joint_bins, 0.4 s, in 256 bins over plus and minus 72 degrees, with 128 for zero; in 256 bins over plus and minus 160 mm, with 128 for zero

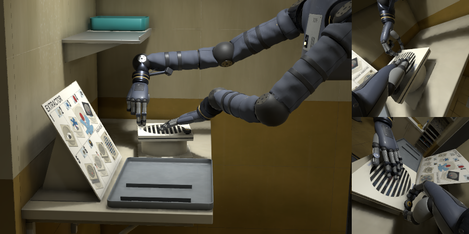R joints 56 28 -39 40 84 -81 -85, 634 -284 99, 0 0 -100, 17 99 0, 34, tips 15 22 124, 23 71 125, 6 71 125, -10 40 66, -21 40 59. L joints 44 7 -80 85 14 -48 49, 481 -162 51, 8 -19 -98, -77 61 -19, 30, tips 55 -104 75, 27 -144 97, 5 -154 102, -17 -145 97, -40 -122 85. Torso joints 780. Camera 710 1782 563, -9 -97 -21, -100 9 1

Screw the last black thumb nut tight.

128 128 128 128 128 128 128 63 128 132 128 128 123 128 128 123 128 128 128 128 128 128 128 128 128 128 128 128 128 128 75 128 128 128 128 128 128 128 128 129 128 128 128 128 128 128 128
